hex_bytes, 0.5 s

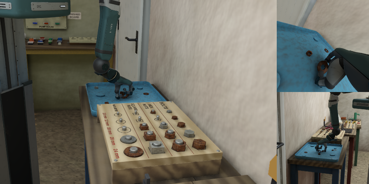R -44 482 1318, 10 99 12, 84 -15 51, 12, tips 17 27 105, 18 64 107, 7 44 66. Base. Camera 486, 1 32 95, 100 -5 0

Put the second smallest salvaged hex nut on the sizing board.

80C82173C800800800E658008008008047EE7FE800802813800800800
